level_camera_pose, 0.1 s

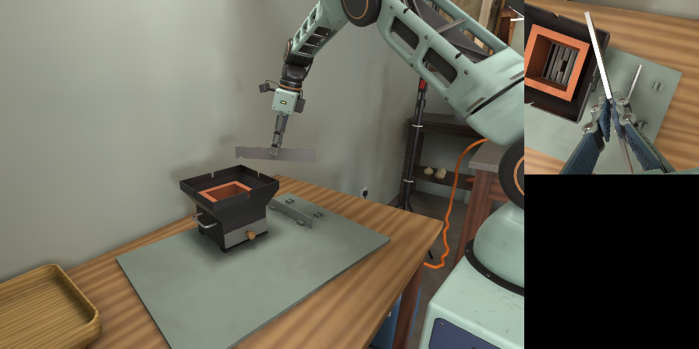R 35 272 923, -22 97 7, 28 0 96, 6. Camera 528, -1 36 93, 100 2 0
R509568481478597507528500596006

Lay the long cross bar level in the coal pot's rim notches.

R502565476477597503513500599000
